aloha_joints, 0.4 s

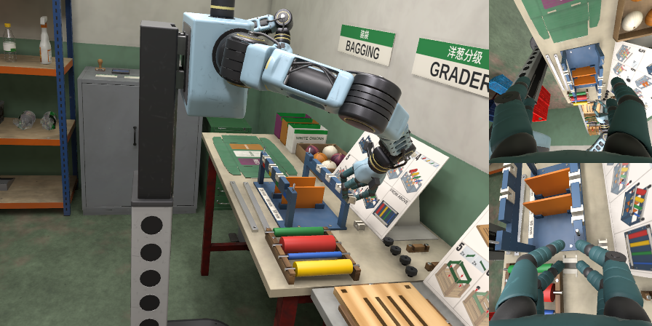R joints 82 47 -112 93 122 -48 30, 442 -108 144, -14 57 -81, 98 -2 -19, 14, tips 19 -15 131, 19 15 131, -19 17 132, -19 -17 132. L joints 139 101 -122 115 -67 105 12, 334 369 360, -8 -38 -92, 98 -21 0, 112, tips 19 66 131, 19 -66 131, -19 -66 131, -19 66 131. Torso joints 812. Base. Camera -126 -1148 620, 22 91 -35, 98 -20 10
[2.430, 1.756, -2.137, 2.009, -1.165, 1.824, 0.203, 1.00, 0.019, 0.066, 0.131, 0.019, -0.066, 0.131, -0.019, -0.066, 0.131, -0.019, 0.066, 0.131, 1.438, 0.824, -1.947, 1.631, 2.136, -0.843, 0.529, 0.12, 0.019, -0.015, 0.131, 0.019, 0.015, 0.131, -0.019, 0.017, 0.132, -0.019, -0.017, 0.132, 0.812, 0.000, 0.000, 0.000]

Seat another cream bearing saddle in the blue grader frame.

[2.428, 1.757, -2.138, 2.010, -1.167, 1.822, 0.201, 1.00, 0.019, 0.066, 0.131, 0.019, -0.066, 0.131, -0.019, -0.066, 0.131, -0.019, 0.066, 0.131, 1.528, 0.884, -1.997, 1.961, 2.100, -0.770, 0.770, 0.12, 0.019, -0.015, 0.131, 0.019, 0.015, 0.131, -0.019, 0.013, 0.131, -0.019, -0.012, 0.130, 0.813, 0.000, 0.000, 0.000]
